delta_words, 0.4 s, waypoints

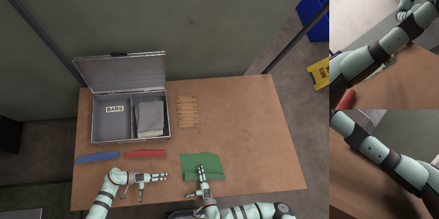R 181 1074 -8, -22 86 45, 5 -45 89, 81, tips 103 4 28, 22 120 82, 6 130 85. L -49 1015 -10, 51 85 -14, -85 47 -23, 81, tips 103 -4 28, 23 -121 81, 4 -129 85. Base. Camera 1891, 0 94 35, 100 0 0

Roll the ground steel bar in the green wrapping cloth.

R down 6 tipnear 1t500499500i500500500m488506489 L down 1 away 1 tipaway 0t500500500i500500499m500500500 B500500500
